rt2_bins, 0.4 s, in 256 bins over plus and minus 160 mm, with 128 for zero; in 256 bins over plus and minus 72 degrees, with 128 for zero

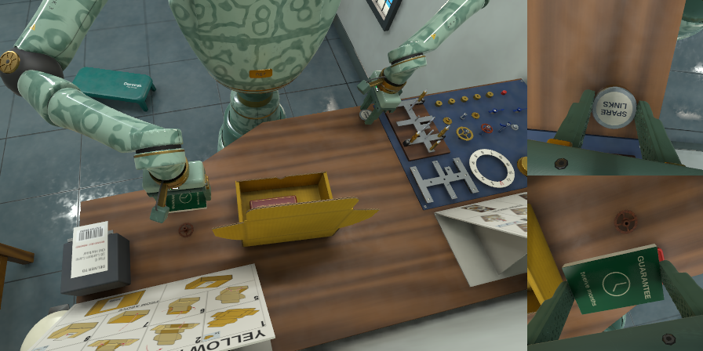R 444 -203 132, 0 -1 -100, 1 -100 1, 88. L 193 319 38, 0 -13 -99, -100 0 0, 43. Base. Camera 709 -75 757, -43 7 -90, 12 99 2

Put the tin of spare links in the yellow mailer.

0 128 128 128 128 128 128 75 128 128 139 128 128 128 178 128 128 128
